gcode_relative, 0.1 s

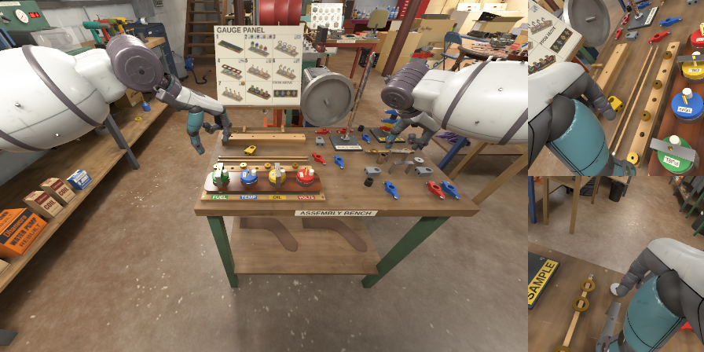R 825 -483 74, 21 -4 -98, -12 -99 2, 43, tips 21 14 153, 21 101 154, 9 55 92. L 747 150 135, 1 0 -100, -71 71 -1, 43, tips 21 -14 153, 21 -101 155, 9 -54 93. Base. Head 0 43. Camera 262 0 451, 73 0 -68, 0 -100 0

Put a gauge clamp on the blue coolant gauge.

T1 G91 G1 X-0.9 Y-1.4 Z-5.8
T2 G91 G1 X0.0 Y0.0 Z0.0 A0.0 B0.0 C0.0 S42.7
